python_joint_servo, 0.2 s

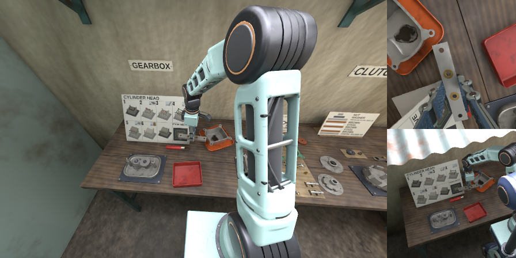R joints -13 27 10 107 -7 46 -57, 473 172 132, 1 0 -100, -99 11 -1, 27. Torso joints 389. Base. Camera 0 139 686, 69 4 -73, 5 -100 0
arm.servo_j([-0.225, 0.478, 0.181, 1.860, -0.117, 0.801, -0.998])
arm.gripper.move(0.027)
torso.move(0.389)
base.move(0.000, 0.000, 0.000)

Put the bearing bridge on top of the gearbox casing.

arm.servo_j([-0.324, 0.464, 0.204, 1.874, -0.127, 0.807, -0.897])
arm.gripper.move(0.000)
